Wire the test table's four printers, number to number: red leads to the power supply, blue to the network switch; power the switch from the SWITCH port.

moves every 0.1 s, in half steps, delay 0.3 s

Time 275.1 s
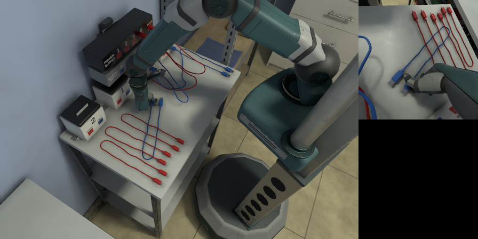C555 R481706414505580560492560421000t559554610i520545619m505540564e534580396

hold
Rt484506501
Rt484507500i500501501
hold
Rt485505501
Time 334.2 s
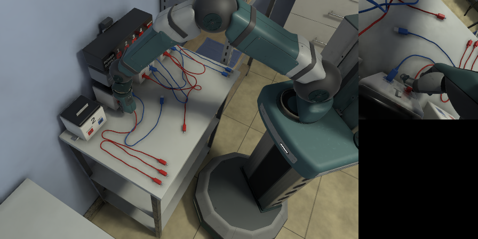C555 R455699403443572539555569452000t564548612i522548621m505540564e529580381

R546468471498502494500t494502502i500506502
R558468468497508490500t491504502i500509504
R567474473496520488500t491504502i500508504
R568482485496534488500t494503501i501504502
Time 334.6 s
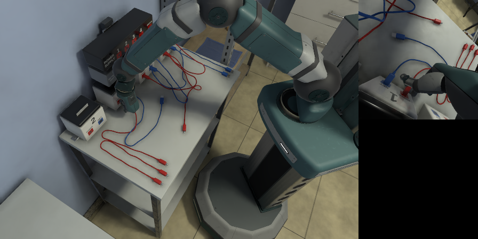C555 R459695400443573539555568452000t564548612i520535615m505540564e531576380

R564494500496556491500t496502500
R558502515497574492500
R553508528496584495500i500501500
R549512533498586497500
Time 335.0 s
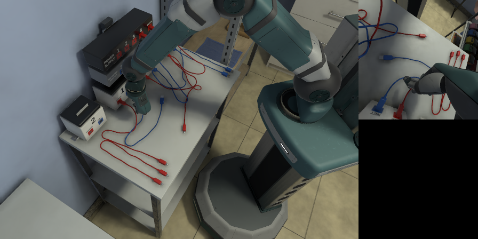C555 R474691396457578546550563441000t554552614i520544620m505540564e537567378

R543520535498574497500
R532524534499556498500
R520526527499534498500
R511524519500516500500
